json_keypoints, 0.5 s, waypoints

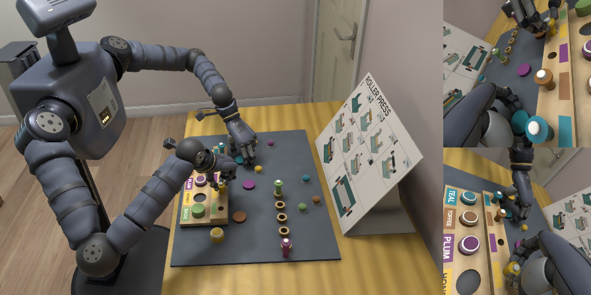R 468 -97 81, 0 0 -100, 49 87 0, 17, tips 16 31 124, 24 62 125, 6 63 125, -10 43 56, -22 42 51. L 500 92 23, 0 0 -100, -72 70 0, 47, tips 15 -16 124, 23 -78 125, 6 -78 125, -10 -40 66, -21 -39 60. Base. Camera 679 -893 848, -19 77 -61, 98 17 -9
{"right": {"points": [467.5, -97.0, 201.2, 458.9, -113.5, 81.2, 476.9, -81.4, 81.2], "thumb": [15.5, 30.9, 124.0], "index": [23.6, 62.2, 125.0], "middle": [6.2, 63.4, 124.7], "ring": [-10.1, 43.3, 55.8], "little": [-21.8, 41.6, 51.1]}, "left": {"points": [500.0, 92.4, 142.5, 475.9, 115.2, 22.4, 524.0, 68.7, 22.6], "thumb": [15.1, -15.8, 124.2], "index": [23.4, -77.6, 125.2], "middle": [6.4, -77.8, 125.2], "ring": [-9.8, -40.3, 65.9], "little": [-21.1, -38.8, 59.7]}, "base": [0.0, 0.0, 0.000]}

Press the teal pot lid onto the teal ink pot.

{"right": {"points": [467.6, -96.8, 199.8, 458.0, -114.9, 79.9, 477.7, -79.8, 79.8], "thumb": [15.3, 28.4, 124.1], "index": [23.9, 64.2, 125.0], "middle": [6.3, 65.6, 124.9], "ring": [-10.2, 43.6, 55.6], "little": [-21.2, 40.9, 51.3]}, "left": {"points": [500.4, 92.4, 141.5, 486.3, 105.4, 21.4, 514.0, 78.6, 21.5], "thumb": [14.9, -29.1, 124.3], "index": [23.5, -62.8, 125.3], "middle": [6.3, -63.0, 125.4], "ring": [-9.8, -40.2, 65.6], "little": [-20.8, -38.8, 59.7]}}
